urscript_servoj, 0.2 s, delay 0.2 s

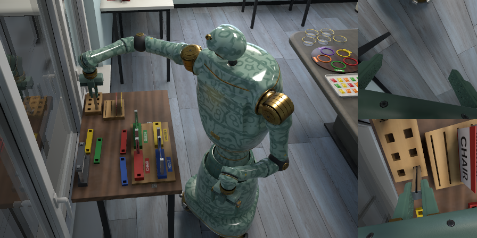R joints 79 80 -68 80 121 -109 -20, 457 -575 901, 0 0 -100, -82 57 0, 13. L joints -3 9 -7 125 61 -140 76, 318 233 685, 0 0 -100, -18 98 0, 110. Torso joints 256. Base. Camera 1097 776 2029, -50 -55 -67, -75 66 2
servoj([1.3766, 1.3938, -1.1799, 1.3985, 2.1188, -1.9039, -0.3564]) # right
rq_move(224) # right
servoj([-0.0579, 0.1586, -0.1299, 2.1763, 1.0598, -2.4388, 1.3238]) # left
rq_move(0) # left
set_torso([0.256])
set_base([0.000, 0.000, 0.0000])

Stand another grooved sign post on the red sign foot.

servoj([1.5033, 1.3695, -1.1449, 1.4955, 2.2575, -2.1542, -0.1007]) # right
rq_move(255) # right
